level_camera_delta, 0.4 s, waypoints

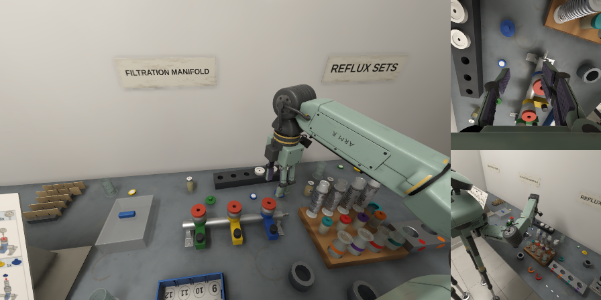R 152 369 378, 0 100 0, 38 0 -93, 56. Base. Camera 1353, 0 55 83, 100 0 0

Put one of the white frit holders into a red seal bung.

R575535643501500500500 B500500500
